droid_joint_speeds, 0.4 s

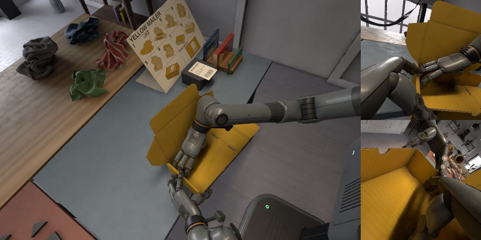R joints 27 17 -33 97 58 -73 -46, 525 36 16, 8 11 -99, 1 99 11, 96, tips 17 -26 116, 31 120 114, 6 124 115, -20 122 112. L joints -19 34 -13 131 49 -37 35, 464 133 69, 13 -78 -61, -99 -6 -13, 96, tips 17 11 122, 29 -102 125, 6 -113 122, -18 -103 121. Torso joints 661. Base. Camera 328 303 794, 36 -42 -83, -84 -53 -10

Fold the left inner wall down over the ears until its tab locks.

[0.02, -0.01, 0.00, -0.04, 0.01, 0.01, -0.01, 0.00, -0.002, -0.006, -0.004, 0.000, 0.000, 0.000, 0.000, -0.008, 0.002, 0.000, 0.000, 0.000, 0.57, 0.29, 0.03, -0.53, 0.68, -0.38, 0.01, 0.26, 0.000, -0.070, 0.003, -0.003, 0.044, 0.006, 0.000, 0.030, 0.009, 0.000, 0.006, 0.000, -0.001, 0.000, 0.000, 0.000]
